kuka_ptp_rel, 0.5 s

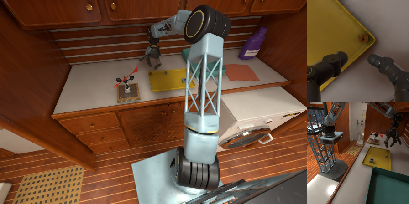R joints 27 43 32 78 -24 60 -22, 856 -102 998, 9 -1 -100, 86 51 8, 33, tips 0 -29 176, 30 125 157, 0 27 178, -30 125 157. Torso joints 446. Base. Camera 13 179 1593, 60 -20 -77, -32 -95 0

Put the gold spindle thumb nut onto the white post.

PTP_REL {A1 -1.62, A2 1.49, A3 -1.19, A4 -1.55, A5 0.69, A6 1.83, A7 3.32}
GRIP(34.0)
